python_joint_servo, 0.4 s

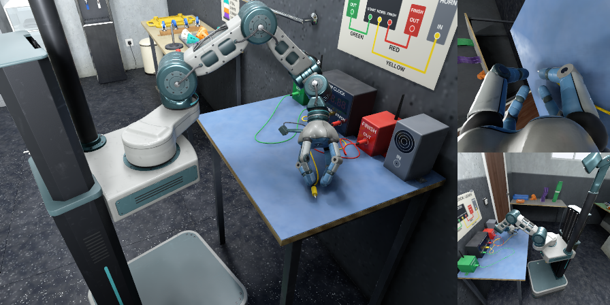R joints -27 57 53 93 61 32 -66, 386 -323 48, -53 -55 -64, 82 -16 -54, 33, tips 0 -26 158, 26 0 158, 0 26 158, -26 0 158. Torso joints 537. Base. Camera -185 -718 614, 47 66 -58, 80 -60 -4
arm.servo_j([-0.479, 0.995, 0.917, 1.615, 1.058, 0.551, -1.155])
arm.gripper.move(0.033)
arm.move_thumb(0.000, -0.026, 0.158)
arm.move_index(0.026, 0.000, 0.158)
arm.move_middle(0.000, 0.026, 0.158)
arm.move_ring(-0.026, 0.000, 0.158)
torso.move(0.537)
base.move(0.000, 0.000, 0.000)

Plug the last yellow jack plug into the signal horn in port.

arm.servo_j([-0.489, 1.018, 0.951, 1.639, 1.022, 0.506, -1.106])
arm.move_index(0.027, 0.000, 0.158)
arm.move_middle(0.000, 0.025, 0.158)
